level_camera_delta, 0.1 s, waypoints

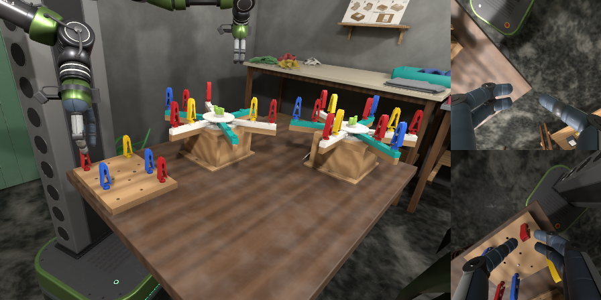R -320 284 608, 0 100 0, -26 0 97, 26, tips 0 -22 145, 12 21 146, -12 21 147. L 56 147 1130, 0 100 0, -1 0 100, 37, tips 0 28 130, 12 -27 131, -12 -26 131. Base. Camera 354, 2 42 91, 100 -5 0

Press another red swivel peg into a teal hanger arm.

R500517499500500500499t500500500i500500500m500499500 L500500500500501500501t500500500i500500500m500500500 B500500500
